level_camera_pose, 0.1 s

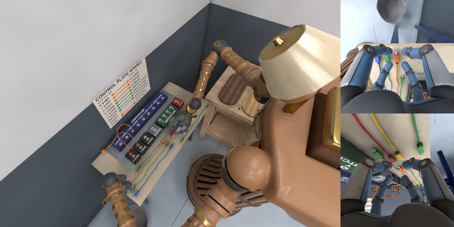R 27 1142 582, -44 87 -22, -23 -35 -91, 43, tips 0 -31 179, 31 0 179, 0 31 179, -31 0 179. L -308 1167 171, 0 100 1, -99 0 -17, 43, tips 0 31 179, 31 0 179, 0 -32 179, -32 0 179. Base. Camera 1221, -1 84 54, 100 1 0
R507785395456587478477465409043t500500500i500500500m500500500r500500500 L423792293500600501401500483043t500500500i500500500m500500500r500500500 B500500500

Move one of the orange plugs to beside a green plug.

R507785396m500501500r500500499 L425794297500600500401500483043r499500500
